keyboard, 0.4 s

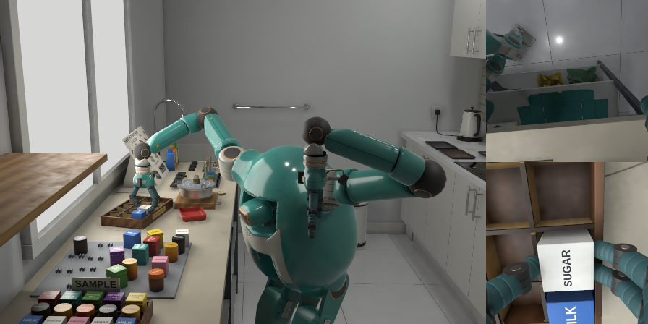R -398 661 2033, 0 100 1, 96 0 -28, 40, tips 0 -29 145, 12 28 147, -12 28 147. L 182 449 1266, 0 100 0, -18 0 -98, 126, tips 0 75 145, 12 -74 147, -12 -74 147. Base. Camera 722, 0 23 97, 100 0 0

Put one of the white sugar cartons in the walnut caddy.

R> f3 z8 thumb 0 -13 3 index 0 11 1 middle 0 11 2
